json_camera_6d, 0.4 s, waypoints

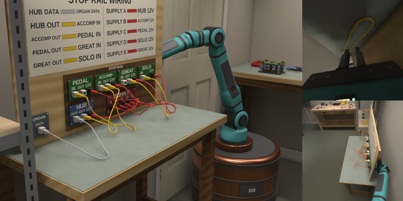R -156 -7 1725, -29 81 -51, 93 11 -35, 20. Base. Camera 1374, 1 -96 -27
{"arm": {"position": [-0.156, -0.007, 1.725], "rotation": [0.226, 0.577, 0.785, 0.932, 0.108, -0.347], "gripper": 0.020}, "base": [0.000, 0.000, 0.000]}

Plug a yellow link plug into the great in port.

{"arm": {"position": [-0.156, 0.032, 1.736], "rotation": [0.226, 0.577, 0.785, 0.932, 0.108, -0.347], "gripper": 0.020}, "base": [0.000, 0.000, 0.000]}
